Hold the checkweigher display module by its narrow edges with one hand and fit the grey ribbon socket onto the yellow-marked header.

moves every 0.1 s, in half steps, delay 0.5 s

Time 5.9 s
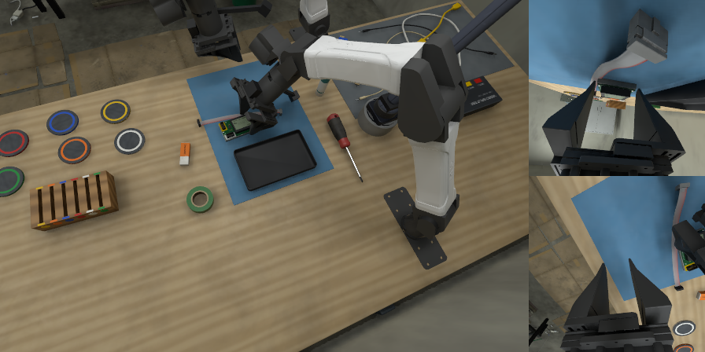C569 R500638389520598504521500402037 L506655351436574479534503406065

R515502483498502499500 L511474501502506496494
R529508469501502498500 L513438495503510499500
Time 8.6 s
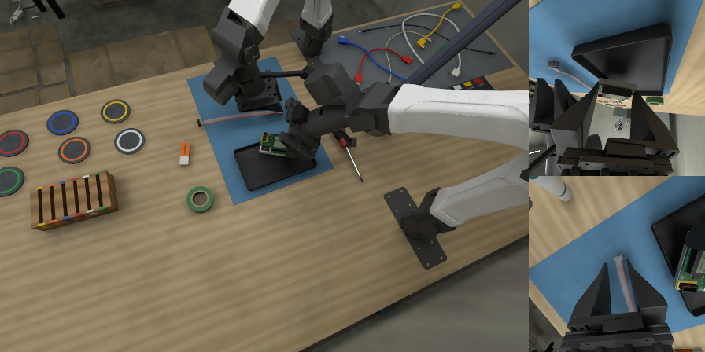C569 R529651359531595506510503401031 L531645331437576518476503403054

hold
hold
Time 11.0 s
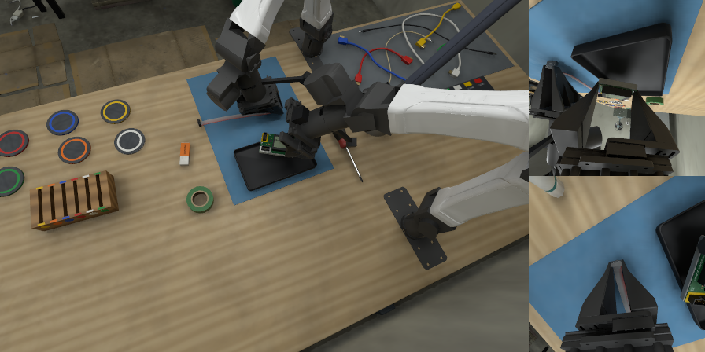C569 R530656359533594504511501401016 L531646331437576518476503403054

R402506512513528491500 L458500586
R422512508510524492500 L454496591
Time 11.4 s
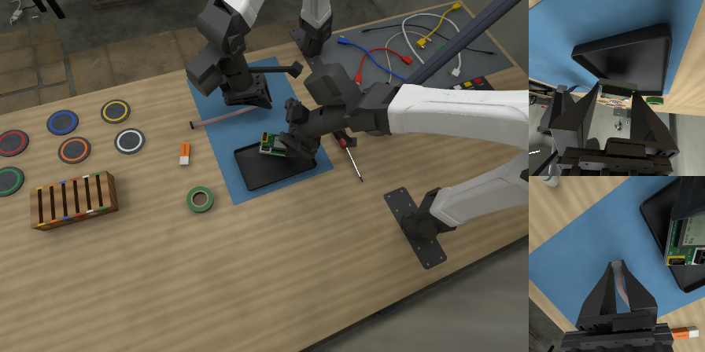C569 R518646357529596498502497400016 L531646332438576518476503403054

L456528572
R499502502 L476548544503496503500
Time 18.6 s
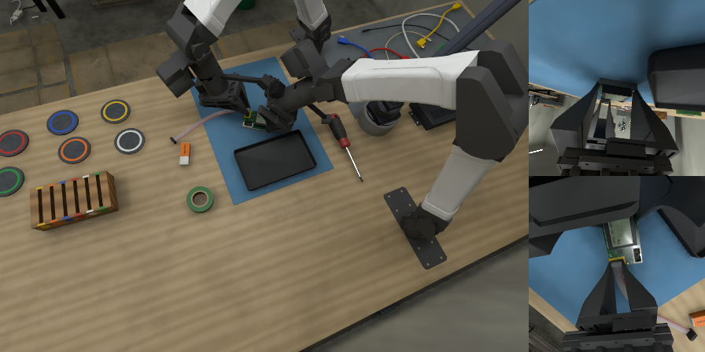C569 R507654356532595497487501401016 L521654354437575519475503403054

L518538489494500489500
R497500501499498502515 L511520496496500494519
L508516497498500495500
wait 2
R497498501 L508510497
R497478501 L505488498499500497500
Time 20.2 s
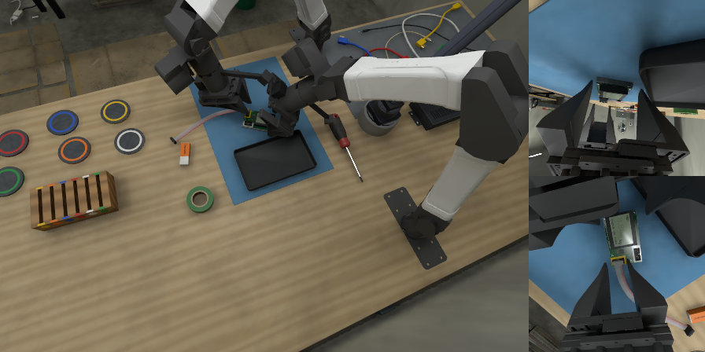C569 R507649357532595497487501401031 L522651351438576517476502403073

hold
R513494510499496497500
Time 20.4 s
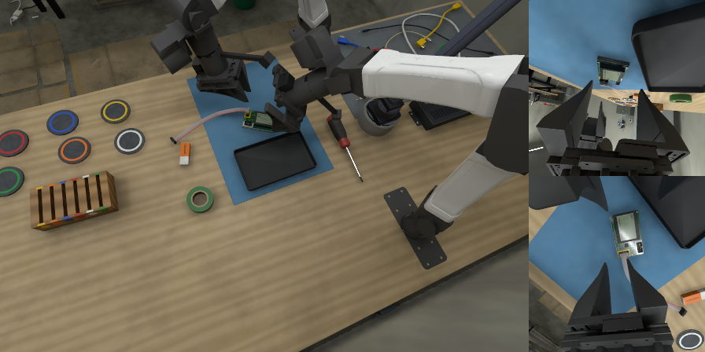C569 R505640361528596493485497401031 L524640349435573519476504403073

hold
hold
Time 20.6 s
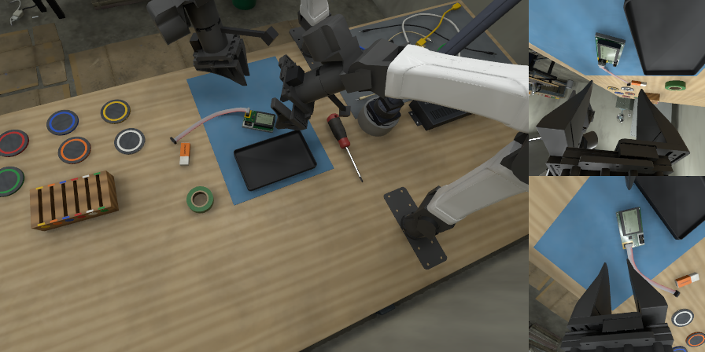C569 R505633366524597489485492401031 L525631344432571521477506403073

hold
hold
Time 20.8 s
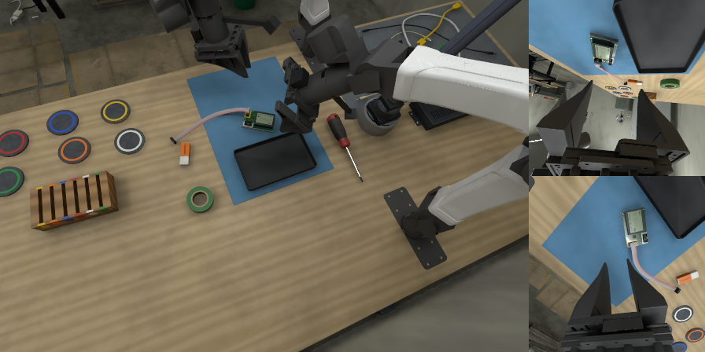C569 R505631369524596489486492401031 L527631341434573519477504403073

hold
hold
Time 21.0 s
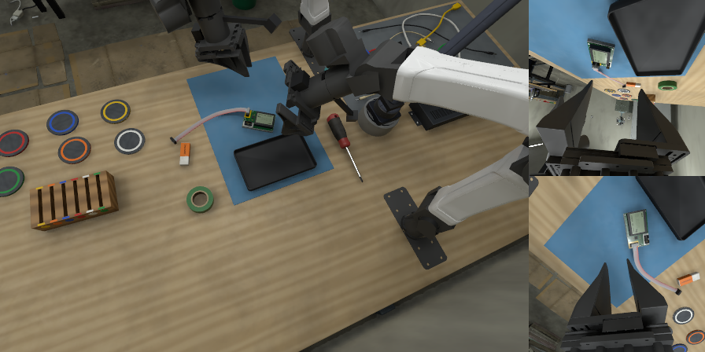C569 R506631369525596489487493401031 L528631341435574519476503403073

hold
hold
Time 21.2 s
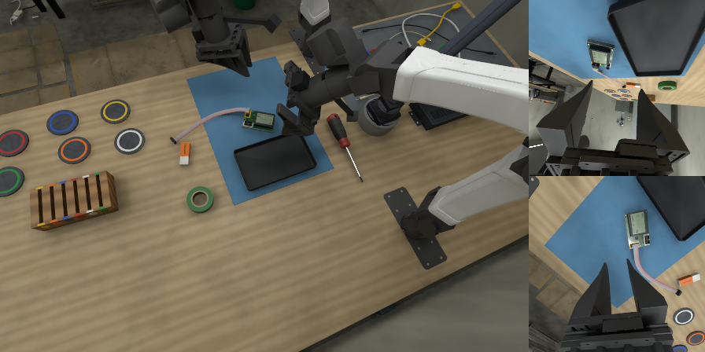C569 R506631369525596490487493401031 L528632341435574518476503403073

hold
hold
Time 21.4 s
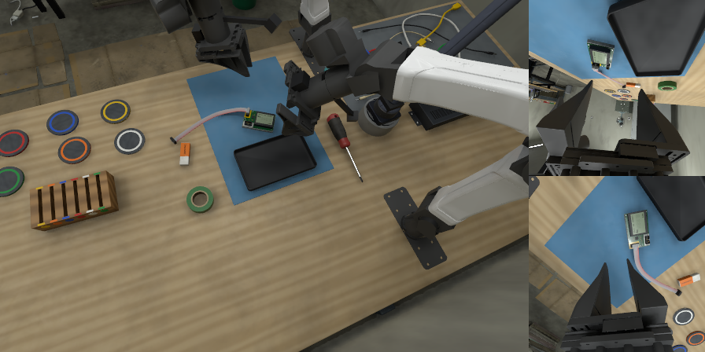C569 R506631369525596490487493401031 L528632341435574518476503403073

hold
hold
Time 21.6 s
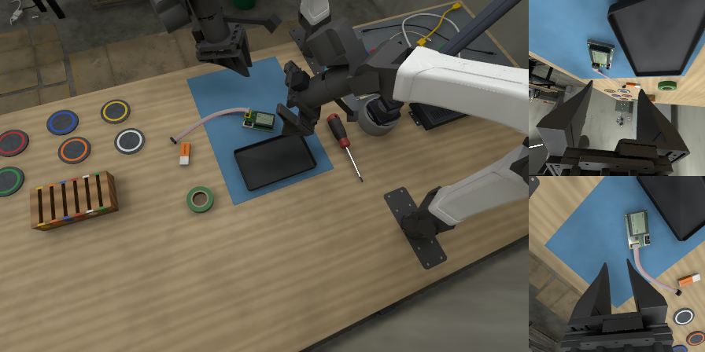C569 R506631369525596490487493401031 L528632341435574518476503403073

hold
hold
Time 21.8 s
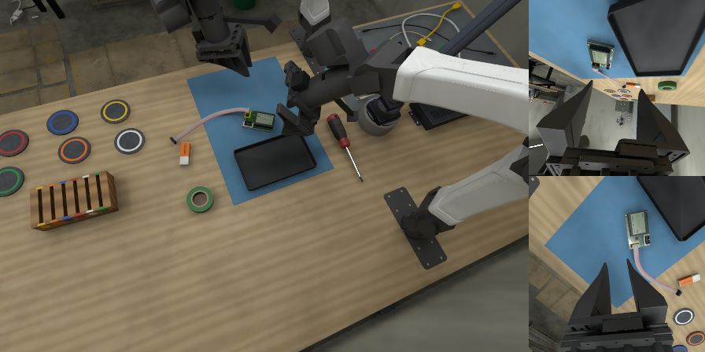C569 R506631369525596490487493401031 L528632341435574518476503403073

done
